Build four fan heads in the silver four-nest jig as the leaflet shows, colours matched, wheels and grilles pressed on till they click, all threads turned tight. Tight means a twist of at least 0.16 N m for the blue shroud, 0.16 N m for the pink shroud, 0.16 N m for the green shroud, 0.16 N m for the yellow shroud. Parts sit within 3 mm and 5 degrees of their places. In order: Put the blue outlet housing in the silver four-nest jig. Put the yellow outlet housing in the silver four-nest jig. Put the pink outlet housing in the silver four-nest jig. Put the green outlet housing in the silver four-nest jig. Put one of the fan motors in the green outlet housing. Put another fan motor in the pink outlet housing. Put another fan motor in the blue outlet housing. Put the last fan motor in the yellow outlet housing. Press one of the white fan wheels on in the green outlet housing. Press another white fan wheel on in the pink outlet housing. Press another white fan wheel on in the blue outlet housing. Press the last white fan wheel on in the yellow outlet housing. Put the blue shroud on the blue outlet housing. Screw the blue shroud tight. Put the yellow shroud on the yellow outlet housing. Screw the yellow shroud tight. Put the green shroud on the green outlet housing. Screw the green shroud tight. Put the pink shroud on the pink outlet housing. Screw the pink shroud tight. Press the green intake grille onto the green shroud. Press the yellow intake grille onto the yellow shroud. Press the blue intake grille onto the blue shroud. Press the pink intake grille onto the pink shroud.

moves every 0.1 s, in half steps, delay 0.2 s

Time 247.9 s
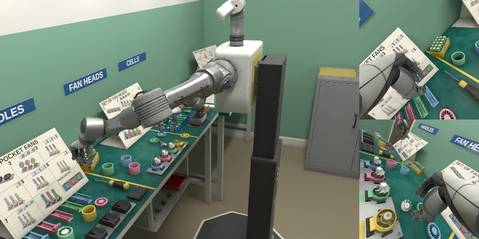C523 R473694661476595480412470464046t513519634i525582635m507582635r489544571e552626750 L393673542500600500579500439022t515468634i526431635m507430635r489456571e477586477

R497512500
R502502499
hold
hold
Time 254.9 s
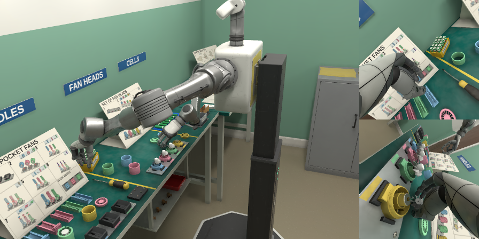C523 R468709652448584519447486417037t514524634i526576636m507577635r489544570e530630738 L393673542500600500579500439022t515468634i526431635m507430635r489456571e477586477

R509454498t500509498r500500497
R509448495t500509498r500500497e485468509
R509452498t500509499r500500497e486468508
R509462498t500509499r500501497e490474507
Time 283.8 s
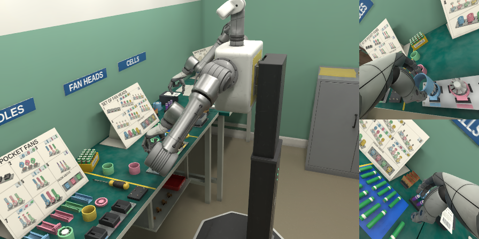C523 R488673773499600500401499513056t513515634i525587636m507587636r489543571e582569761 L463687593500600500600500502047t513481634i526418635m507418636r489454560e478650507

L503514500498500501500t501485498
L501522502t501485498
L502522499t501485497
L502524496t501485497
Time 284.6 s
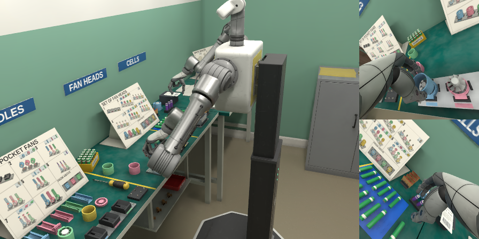C523 R488673773499600500401499513056t513515634i525587636m507587636r489543571e582568760 L463695593499600499600501502047t513481634i526418635m507418636r489454560e480652507

L500516497t501485498
L500510497t500485498e494496499
Lt500485498i499508499e493496500
Lt500485497
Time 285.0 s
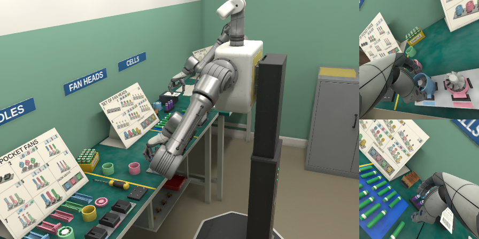C523 R488673773499600500401499513056t513515634i525587636m507587636r489543571e582568760 L463699593499600499600501502047t513481634i526418635m507418635r489454560e482653506

Lt501485497
Lt500485497
L502502496500514500500t500485498
L502502496500540500500t500485498
L502504496500568500500t500485498e470418442
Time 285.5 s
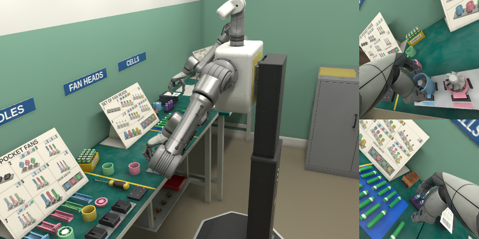C523 R488673773499600500401499513056t513515634i525587636m507587636r489543571e582569760 L463699593499600499600501501047t513482634i526419635m507418635r489454560e481652506

L502504496500594500500t500485498
L502504496500608497500t500485498
L502504496500614497500t500485498i499507499e459370451
L504504495502612496500t500485498
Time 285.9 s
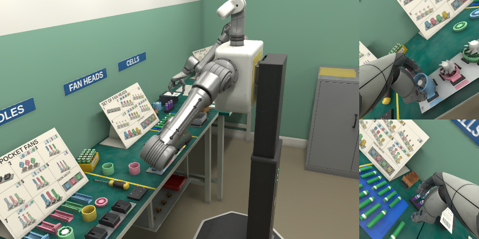C523 R488673773499600500401499513056t513515634i525587636m507587636r489543571e582568761 L463699594497600499585502447047t513482634i526419635m507418635r489454560e476637495

L504504495502608496500t500485498e441384505
L502504493502602496500t500484498
L502504496502590496500t500485498
L502504496502580496500t500485498
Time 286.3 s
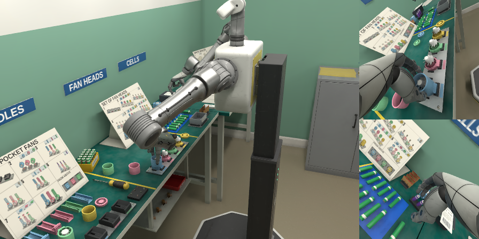C523 R488673773499600500401499513056t513515634i525587636m507587636r489543571e582568761 L463699593498600500509501400047t513482634i526419635m507418635r489454560e461605493

L503504498500580497500t500485498
L500504497499582498500t500485498
L498502497499584498500t500484498i499506499m500506499
L498502497497578500500t500484498e449446647
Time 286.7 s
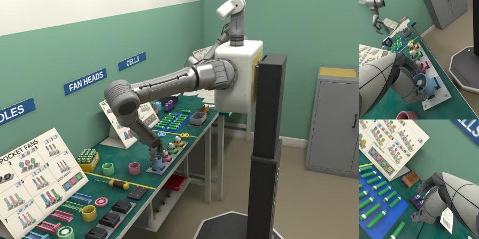C523 R488673773500600500401500513056t513515634i525587636m507587636r489543571e582568761 L463700593499600503457502410047t513483634i526420635m507419635r489454560e447589508

L498502497497568500500t500484498e472484602
L501502494496564498500t500484498e481496583
L501502494496572498500t500484497e484506581
L502502499497590500500t500484497e487518581
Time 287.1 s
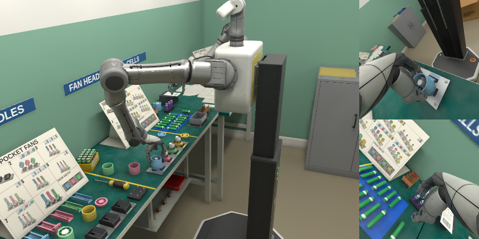C523 R488673773499600500401499513056t513515634i525587636m507587636r489543571e582569760 L463699593500600503416501446047t513482634i526419635m506419635r489454560e437576535

L502502499497606500500t500485497e489532571
L500502497497612500500t500485498e493548563
L500502497497612500500t500485498e497554555
L500502497497612500500t500484498e499544564
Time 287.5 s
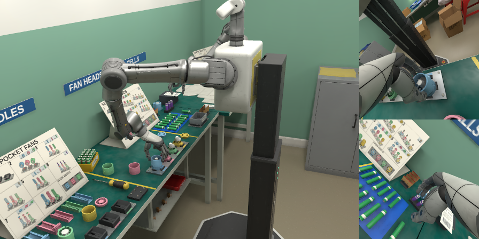C523 R488673773499600500401499513056t513515634i525587636m507587636r489543571e582568760 L463699593501600502401501513047t513482634i526419635m506419635r489454560e434578550

L499504498497606502500t500484497
L500502500497586502500t500484498e504506578
L502502499498560501500t500484498m501506499e503512540
L502502499498530501500t500485498
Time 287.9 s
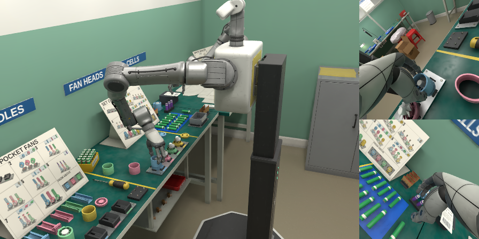C523 R488673773499600500401499513056t513515634i525587636m507587636r489543571e582568760 L463700593502600500446501584047t513482634i525419635m506418635r489454560e434585566

L500502497t499485498
L500502497500502500500t500484497
Lt499485497
Lt499484497
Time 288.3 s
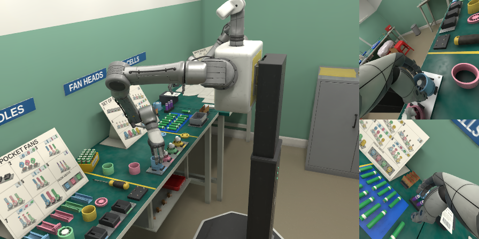C523 R488673773499600500401499513056t513515634i525587636m507587636r489543571e582568760 L463700593502600499457501590047t513482634i526419635m507418635r489454560e434586568

Lt500491499i499504499m500504499
Lt500499500i500501500m500501500
L502500499501490502500t500501500i500499500m500499500
L503500498501466504500
L503500498501438504500t500501500i500499500m500499500
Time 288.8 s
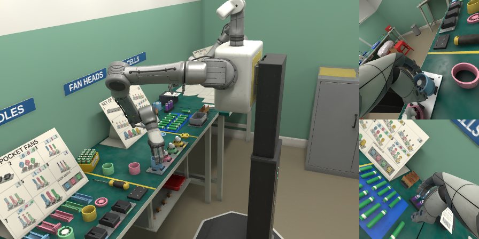C523 R488673773499600500401499513056t513515634i525587636m507587636r489543571e582568760 L462700593502600499457501590048t513483634i526418635m507418635r489454560e434586568

L503498498501412502500i500499500m500499500
L500496497502396499500t499504500i500496500m500496500
L500496497502390499500i500496500m500496500
L502496496503388500500t500502500r500501503
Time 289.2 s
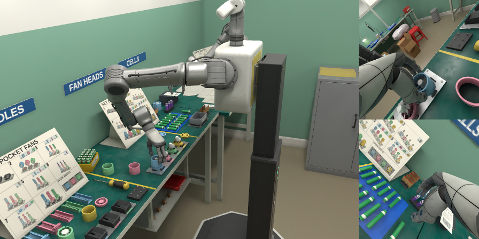C523 R488673773499600500401499513056t513515634i525587636m507587636r489543571e582568760 L463700593499600499423500564052t513484634i526417635m507416635r489454560e434588557

L503498498503388500500i500498500r500501506
L502498496502388499500r500501506e531502390
L500498497503388500500t500499500r500501506
L500500497503386500500r500501505
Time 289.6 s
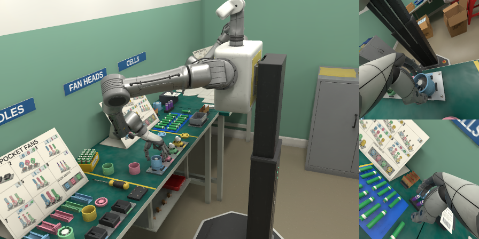C523 R488673773499600500401499513056t513515634i525587636m507587636r489543571e582568760 L463699593500600499401500485058t512487634i526413635m507412635r489455563e437591532

L500498497503388500500r500501504
L503498498504388502500
L504498499504388502500
L503496500503388500500
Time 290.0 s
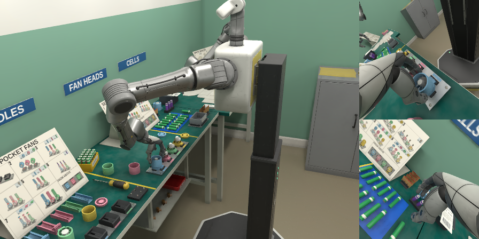C523 R488673773499600500401499513056t513515634i525587636m507587636r489543571e582568760 L463699593501600498455499411058t513486634i526412635m507412635r489456571e446589510

L501496502501388502500e514532479
L503498498500388503500
L504500492500388503500e510580503
L504500495500388503500e499590528
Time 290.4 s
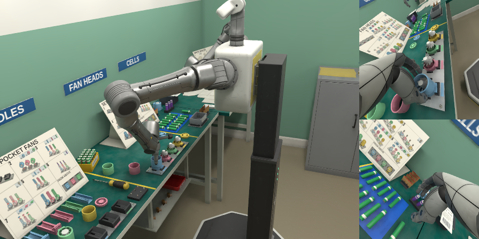C523 R488673773499600500401499513056t513515634i525587636m507587636r489543571e582568760 L462699594502600500528500404058t513486634i526412635m507412635r489456571e448591507

L504500499498388504500
L504500499498396504500e500606558
L504500499498416504500
L504498499497442502500
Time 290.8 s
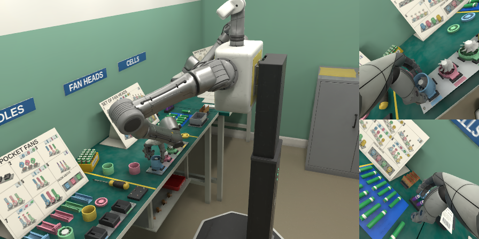C523 R488673773499600500401499513056t513515634i525587636m507587636r489543571e582568760 L462699593502600501591499458058t513486634i526412635m507412635r489456571e449609511

L504498499497472502500
hold
hold
L502498499500500500500
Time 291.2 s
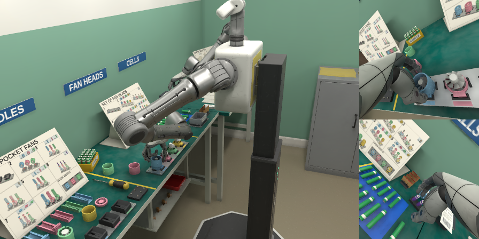C523 R488673773499600500401499513056t513515634i525587636m507587636r489543571e582568760 L463699593501600501600499502058t513486634i526412635m507412635r489456571e450623518

hold
Lt500497500i500503500m500503500
Lt501495500i500505500m500505500
Li500505500m500505500
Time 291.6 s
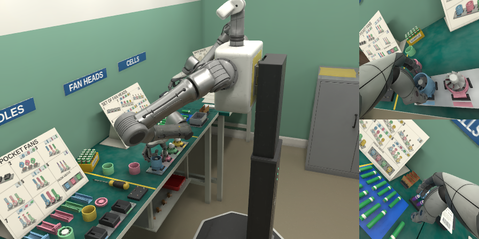C523 R488673773499600500401499513056t513515634i525587636m507587636r489543571e582568760 L463699593501600500600499502058t513486634i526412635m507412635r489456571e450623518

Lt501496500i500505500m500505500
Lt500501500i500501500m500499500
Lt500495500i499502500m500502499
Lt501489499i499504500m500505499r500500497
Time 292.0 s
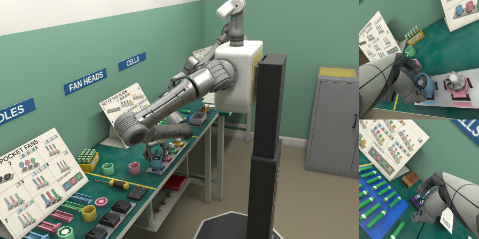C523 R488673773499600500401499513056t513515634i525587636m507587636r489543571e582568760 L463699593500600500600500502050t513483634i526417635m507417636r489456571e450623519

Lt501485498i499506499m500507498
L500500497500510500500t501486498i499507499r500500497e496486501
L500502497500534500500t501485498i499508499m500508499r500500497e492464486
L500502497500562500500t501486498m500508499r500500497
L500502497503588500500t501485498r500500497e497416450
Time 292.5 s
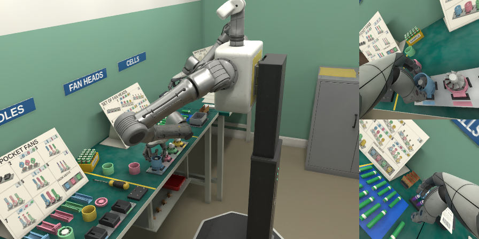C523 R488673773499600500401499513056t513515634i525587636m507587636r489543571e582568760 L463699593500600500600500495048t513481634i525417635m507417635r489456568e449620517

L499504496502604499500t501485498r500499497
L499506496502612499500t501485498i500507499r500499497e503402458
L500506497502614499500t500485498r500499497
L500506497500612497500t500485497r500499498
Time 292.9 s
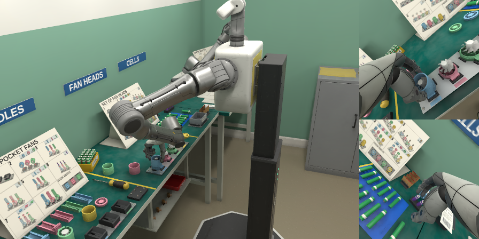C523 R488673773499600500401499513056t513515634i525587636m507587636r489543571e582568760 L463699593500600500581500442048t513482634i525418635m507418635r489456564e449606510

L498506497500612497500t500485497
L498504497500612497500t500485498r500499499
L499504496500612497500t500485498m500506499
L498504497500612497500t500485498e476510544
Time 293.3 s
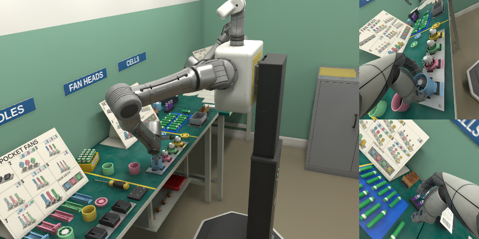C523 R488673773499600500401499513056t513515634i525587636m507587636r489543571e582569761 L463700594499600500510500400047t513482634i526419635m507418635r489455561e448591507

L499504498499612498500t500484498
L499504498497612500500t500485498
L500504500497612500500t500485498
L500504500497612500500t500486498m500508498
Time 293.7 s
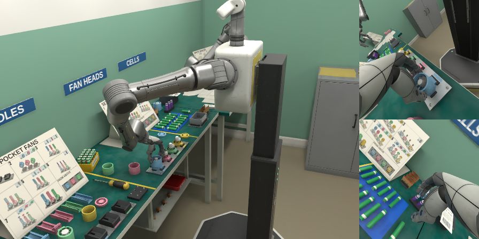C523 R488673773499600500401499513056t513515634i525587636m507587636r489543571e582569761 L462699593500600501431500427047t513481634i526418635m507418635r489454560e443590516

L500504500497612500500t500485498
L500504500497612500500t500485498
L502504499498612501500t500485498m500507499
L502504499498612501500t500485498
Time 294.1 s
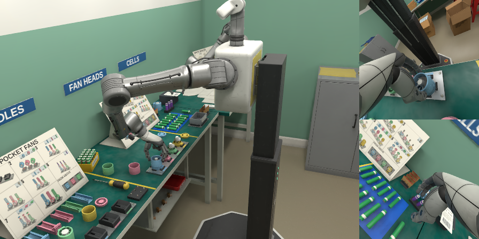C523 R488673773499600500401499513056t513515634i525587636m507587636r489543571e582568760 L463700594500600501400500503047t513481634i526418635m507418635r489454560e436590538

L502504499498604501500t500485498
L502504499498586501500t500485498e502486594
L502504499498560501500t500485498
L500504500498530501500t500485498
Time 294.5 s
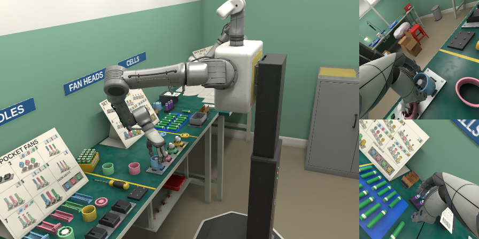C523 R488673773499600500401499513056t513515634i525587636m507587636r489543571e582568760 L463700594500600501434499575047t513481634i526418635m507418635r489454560e434588560

Lt500485498
Lt500486498
Lt500486498
Lt500491499i499505500m500505499
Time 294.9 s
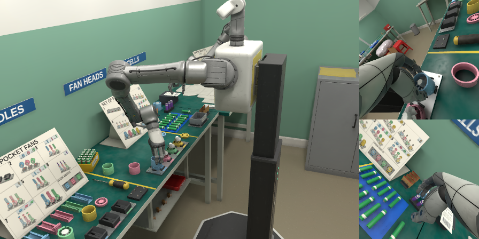C523 R488673773499600500401499513056t513515634i525587636m507587636r489543571e582568760 L463700594500600500457500591047t513481634i526418635m507417635r489454560e434586569

Lt500499500i500501500m500501500
L502502499500490500500t500501500i500499500m500499500
L500502497500466500500
L500502497500438500500t500501500i500499500m500499500
L500500497501412502500t500501500i500499500m500499500
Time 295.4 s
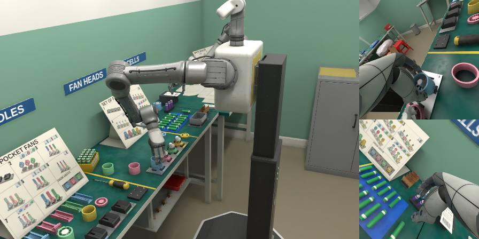C523 R488673773499600500401499513056t513515634i525587636m507587636r489543571e582568760 L463700594500600500455500589050t513482634i526416636m507416635r489454560e434586568

L503498498503394500500t499504500i500496500m500496500
L502496496503388500500
L502496496502388499500r500501503e516508389
L500498497502388499500r500501506
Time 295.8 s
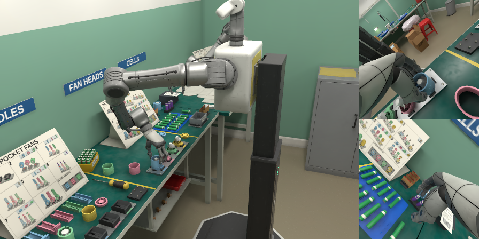C523 R488673773499600500401499513056t513515634i525587636m507587636r489543571e582568760 L463700594499600499412500547054t513484634i526414636m507414636r489454560e434589551

L500498497503386500500i499500500r500501506
L500498497503386500500r500501506
L500498497503388500500r500501505
L502498499504388502500
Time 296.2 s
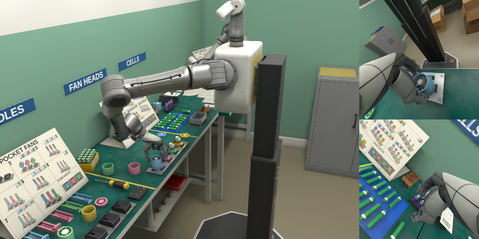C523 R488673773499600500401499513056t513515634i525587636m507587636r489543571e582568760 L463699593500600498411499454059t512487634i526412635m507412635r489455567e440590522

L503498498504388502500
L502498499503388500500
L503498500503388500500
L503498500502388503500e514532479
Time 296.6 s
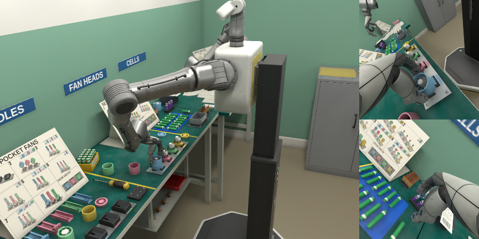C523 R488673773499600500401499513056t513515634i525587636m507587636r489543571e582568760 L462700593501600499475499403059t512487634i525412635m507412635r489456571e447588509

L503498498501386504500
L504500495500388503500
L504500495500388503500
L503500498500388503500e503608543
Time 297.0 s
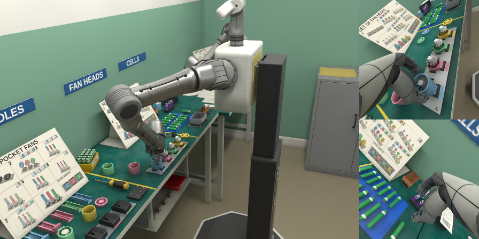C523 R488673773499600500401499513056t513515634i525587636m507587636r489543571e582568761 L462699594502600500547499412059t512487634i525412635m507412635r489456571e449595507

L504500499500396503500
L503498500498416504500e501586557
L504498499497440502500
L504498499497470502500
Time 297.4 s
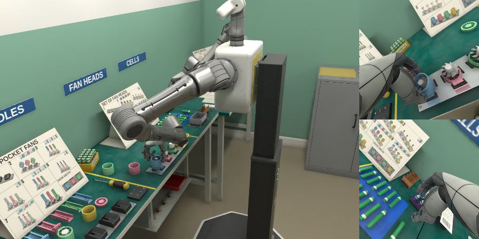C523 R488673773499600500401499513056t513515634i525587636m507587636r489543571e582568761 L462699593502600502597499475059t512487634i525412635m507412635r489456571e450616512

hold
hold
L502500499
hold
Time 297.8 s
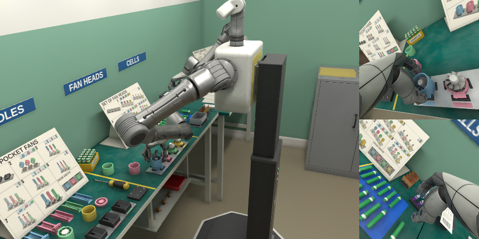C523 R488673773499600500401499513056t513515634i525587636m507587636r489543571e582568760 L463699593500600501600500502059t512487634i525412635m507412635r489456571e451624518

hold
L502500499
hold
L502500499
hold
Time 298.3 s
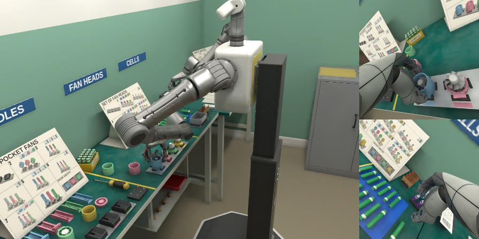C523 R488673773499600500401499513056t513515634i525587636m507587636r489543571e582568760 L463700594500600500600500502059t512487634i525412635m507412635r489456571e451624518

hold
Lt500499500i500501500m500501500
Lt501495500i500504500m500505500
Li500505500
Lt501495500i500505500m500505500
Lt500501500i500505500m500505500
Lt500499500i500501500m500501500
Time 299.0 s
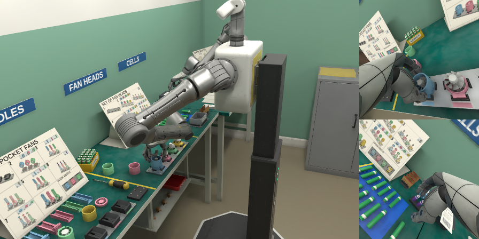C523 R488673773499600500401499513056t513515634i525587636m507587636r489543571e582568760 L463700594500600500600500502051t513483634i525416636m507416636r489456571e451624519

Lt501488498i500504499m500505498r500500499
Lt502477496i499508498m500509497r500500497
L500498497500502500500t502473495i499512498m500512497
L500498497500522500500t502475495r500500497
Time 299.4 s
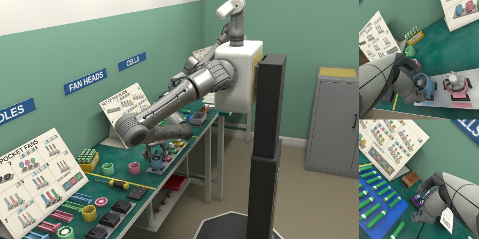C523 R488673773499600500401499513056t513515634i525587636m507587636r489543571e582568760 L463700594500600500600500502049t513482634i526418635m507417635r489456570e451624519

L502500499500548500500t502474495i499514498m499514497r500500497e492452473
L500502497503576500500t502474494r500500497
L500502497502600499500t502474494r500500497e496402445
L501502494502612499500t502473494i499512498r500499497e498394451
